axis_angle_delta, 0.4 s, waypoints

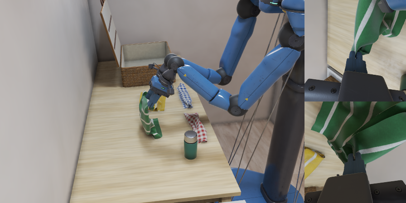R 597 -135 188, 55 0 -83, 54 76 36, 3. L 598 5 229, 55 0 -84, -84 0 -55, 3. Base. Camera 656 1140 926, -5 -86 -52, -99 9 -6

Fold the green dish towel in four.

right position: 3.6 0.0 -3.1; rotation: 0.01 1.00 0.00 4.3; gripper: 0.0
left position: 3.6 0.0 -3.3; rotation: -0.03 1.00 0.01 4.3; gripper: 0.6
base: 0.0 0.0 0.0
